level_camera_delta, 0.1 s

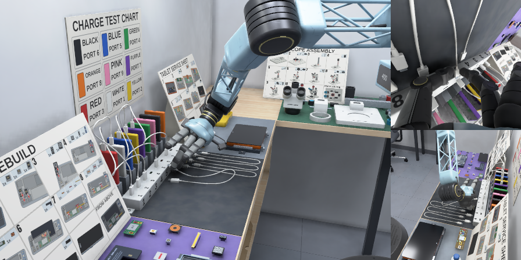R -58 539 1088, -56 63 -54, 1 -65 -76, 12, tips 0 -17 176, 30 125 157, 0 19 178, -30 125 157. Base. Camera 574, 0 36 93, 100 -1 0

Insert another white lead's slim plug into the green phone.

R500502500500501500501t500501500i500500500m500500500r500500500 B500500500
